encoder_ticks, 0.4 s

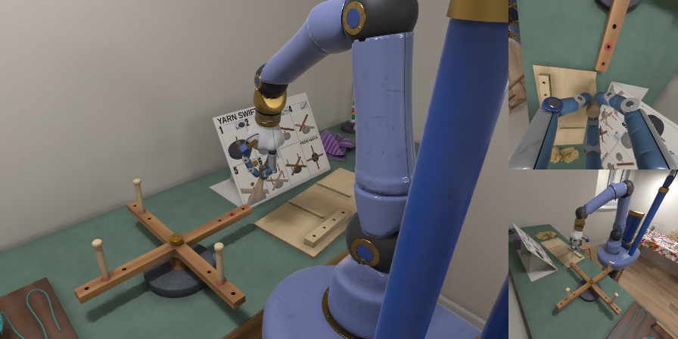R joints -6 6 -19 119 2 46 0, 446 -84 1021, 15 -4 -99, 96 -24 16, 7, tips 0 -11 145, 10 5 146, -10 6 146. Torso joints 530. Base. Camera -169 472 1471, 67 -58 -47, -65 -76 1
1981,2111,1835,3403,2067,2576,2050,7,0,-11,145,10,5,146,-10,6,146,530,0,0,2048

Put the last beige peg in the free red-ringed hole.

1924,2211,1882,3264,2090,2712,2148,21,0,11,130,-20,-10,122,20,-12,120,530,0,0,2048
